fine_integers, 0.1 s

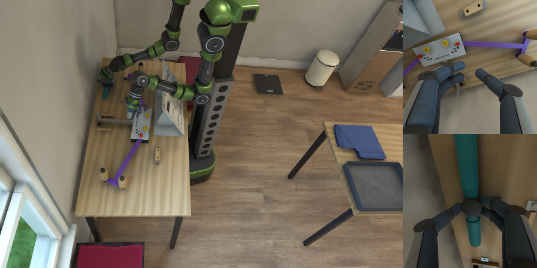R 532 -276 833, 16 -5 -99, -95 27 -17, 26, tips 0 -21 144, 12 23 147, -12 22 146. L 445 229 1099, 0 -1 -100, 67 74 -1, 18, tips 0 18 145, 12 -17 146, -12 -17 147. Base. Camera 625 1260 2446, -30 -51 -81, -94 32 15
53247,-27592,83268,-18332,24188,-2054,2641,0,-2065,14372,1151,2331,14675,-1152,2241,14617,44456,22911,109860,11217,29299,-113,1789,0,1830,14550,1151,-1660,14649,-1152,-1677,14672,0,0,0

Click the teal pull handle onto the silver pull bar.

53243,-27592,83598,-18331,24181,-2065,1141,0,726,13077,1152,-388,13593,-1151,-158,13618,44466,22917,109854,11219,29305,-115,1814,0,1837,14546,1151,-1671,14644,-1151,-1699,14645,2,15,1
